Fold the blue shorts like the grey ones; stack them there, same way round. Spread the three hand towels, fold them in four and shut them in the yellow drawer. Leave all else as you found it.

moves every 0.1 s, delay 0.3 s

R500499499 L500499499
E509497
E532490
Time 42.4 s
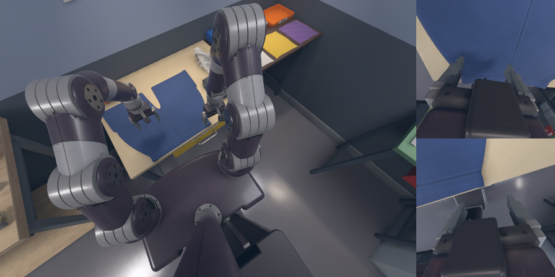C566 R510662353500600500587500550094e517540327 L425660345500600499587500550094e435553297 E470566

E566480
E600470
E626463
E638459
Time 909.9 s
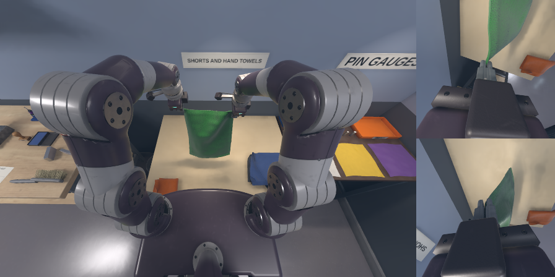C556 R535623371500595531500531405007e545533293 L471614371500595531500531405002e460532290 E500556

hold
hold
hold
hold
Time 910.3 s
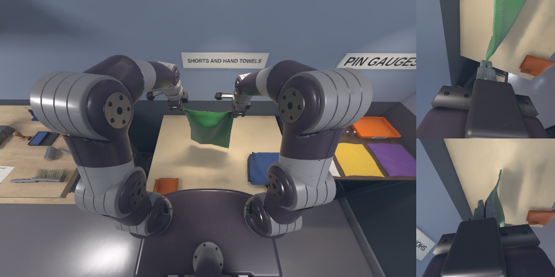C556 R535623371500595531500531405007e545533294 L471614371500595531500531405002e460532291 E500556

hold
hold
hold
hold
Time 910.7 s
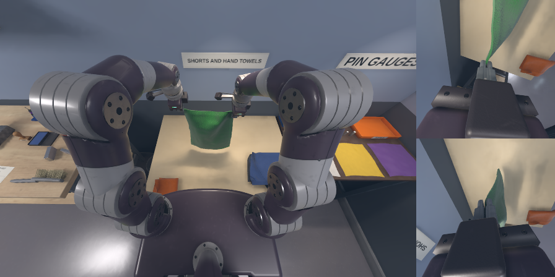C556 R535623371500595531500531405007e545533294 L471614371500595531500531405002e460532290 E500556

hold
hold
hold
hold
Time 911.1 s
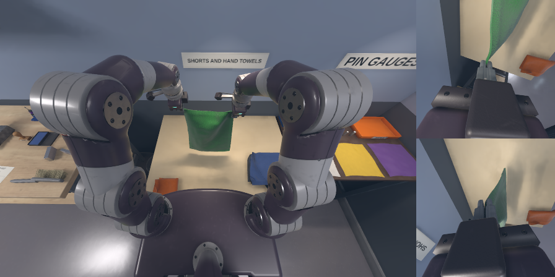C556 R535623371500595531500531405007e545533294 L471614371500595531500531405002e460532290 E500556

hold
hold
hold
R501499505504500500500 L499499505504500500500
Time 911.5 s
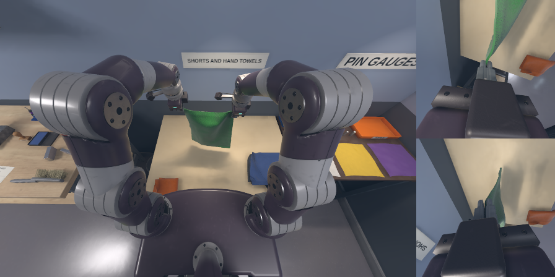C556 R535623371500595531500531405007e545533294 L471614371500595531500531405002e460532290 E500556

R501499513508500500500 L499498513508500500500
R502499523512500500500 L498498522512500500500
R503499530514500500500 L498498529514500500500
R502499535514500500500 L499499535514500500500
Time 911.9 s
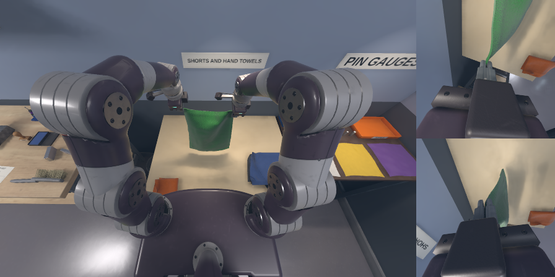C556 R535623373500594534500534406007e545533294 L471614373500594534500534406002e460532290 E500556

R501499537513500500500 L500499538513500500500
R500500539512500500500 L500500539512500500500
R500500540513500500500 L500501539512500500500
R499502539512500500500 L500503538512500499500
